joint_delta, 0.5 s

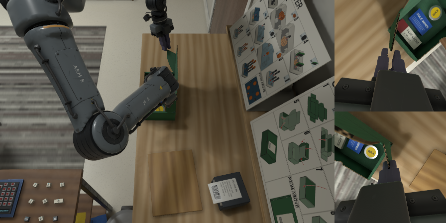R joints 37 54 -80 114 -48 -40 83, 339 -186 972, 19 18 -97, 68 -73 -1, 2. L joints 44 50 -90 116 -39 -38 76, 333 122 983, 21 -30 -93, -80 -60 2, 12. Torso joints 666. Base. Camera 316 -733 1831, 2 51 -86, 100 -1 1

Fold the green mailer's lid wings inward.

R500500500500499500501498 L520546489339595907099555 B500500500
